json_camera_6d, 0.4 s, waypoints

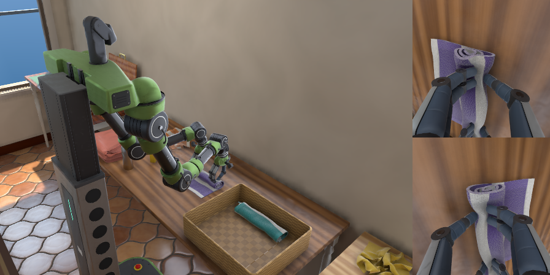R 52 226 1855, -27 93 26, -71 -1 -70, 15, tips 0 -15 145, 12 17 147, -12 17 147. L -53 170 1954, -27 93 25, 71 1 71, 11, tips 0 13 146, 12 -16 147, -12 -15 147. Base. Camera 1920, 1 -88 -48
{"right": {"position": [0.052, 0.226, 1.855], "rotation": [0.648, 0.372, -0.665, -0.712, -0.012, -0.702], "gripper": 0.015, "thumb": [0.000, -0.015, 0.145], "index": [0.012, 0.017, 0.147], "middle": [-0.012, 0.017, 0.147]}, "left": {"position": [-0.053, 0.170, 1.954], "rotation": [-0.654, -0.366, 0.662, 0.708, 0.012, 0.706], "gripper": 0.011, "thumb": [0.000, 0.013, 0.146], "index": [0.012, -0.016, 0.147], "middle": [-0.012, -0.015, 0.147]}, "base": [0.000, 0.000, 0.000]}

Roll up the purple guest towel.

{"right": {"position": [0.048, 0.224, 1.849], "rotation": [0.647, 0.372, -0.665, -0.750, 0.155, -0.643], "gripper": 0.000, "thumb": [0.000, -0.007, 0.145], "index": [0.012, 0.009, 0.146], "middle": [-0.012, 0.008, 0.146]}, "left": {"position": [-0.059, 0.168, 1.948], "rotation": [-0.653, -0.370, 0.661, 0.745, -0.152, 0.650], "gripper": 0.000, "thumb": [0.000, 0.003, 0.145], "index": [0.012, -0.007, 0.146], "middle": [-0.012, -0.007, 0.146]}, "base": [0.000, 0.000, 0.000]}
